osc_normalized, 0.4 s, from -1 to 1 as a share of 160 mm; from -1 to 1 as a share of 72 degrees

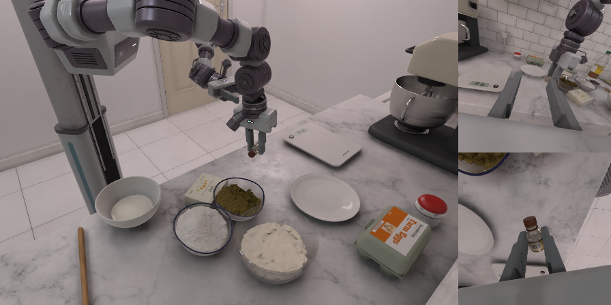R 567 -210 68, 10 1 -99, -89 44 -9, 25. L 514 -27 150, 69 -72 0, -72 -69 0, 47. Camera 564 -879 542, -9 81 -58, 99 12 1

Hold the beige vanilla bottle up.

[0.068, 0.225, 0.090, -0.051, 0.016, 0.622, 0.58, 0.015, -0.010, -0.015, -0.111, 0.114, 0.000, 0.09]
